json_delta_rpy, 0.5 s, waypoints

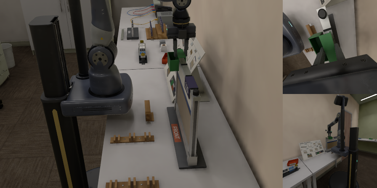R 389 -34 341, 1 0 -100, 100 1 1, 31. Base. Camera 211 -1191 801, 1 87 -49, 100 -3 -4

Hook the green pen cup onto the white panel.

{"arm": {"position": {"x": 5.0, "y": 0.2, "z": -4.3}, "rotation": {"roll": 0.0, "pitch": 0.0, "yaw": -0.1}, "grip": 0.26}}
